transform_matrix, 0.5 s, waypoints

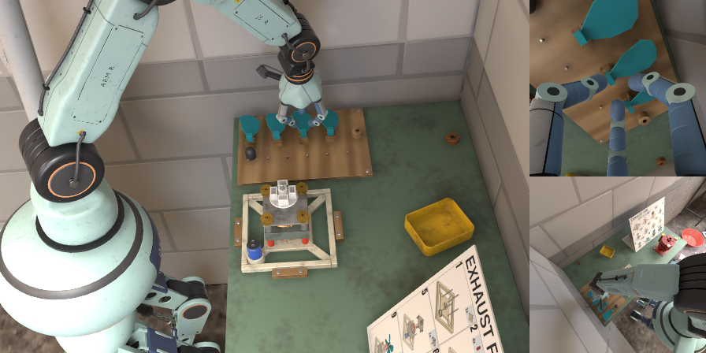R 445 159 74, 4 15 -99, 96 27 8, 28, tips 0 -22 147, 19 11 147, -19 11 147. Base. Camera 215 -779 1035, 8 64 -77, 96 -25 -10
matrix: -0.275 0.961 0.041 0.445 0.952 0.266 0.154 0.159 0.137 0.081 -0.987 0.074; gripper: 0.028; thumb: 0.000 -0.022 0.147; index: 0.019 0.011 0.147; middle: -0.019 0.011 0.147
base: 0.000 0.000 0.000

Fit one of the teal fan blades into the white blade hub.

matrix: -0.276 0.960 0.048 0.444 0.952 0.267 0.149 0.159 0.130 0.087 -0.988 0.040
